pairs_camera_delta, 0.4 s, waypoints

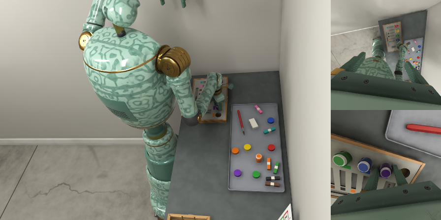R 302 -22 1812, 22 65 72, 35 64 -68, 40. L 36 -506 1499, 23 66 72, 82 27 -51, 110. Base. Camera 1390, -23 -66 -72

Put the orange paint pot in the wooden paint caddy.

R: position x=-1 y=-5 z=-5 rotation rx=-0.4 ry=+0.5 rz=-0.4 grip=-1 | L: position x=+0 y=+0 z=+0 | base forward=+0 left=+0 turn_left=+0.0
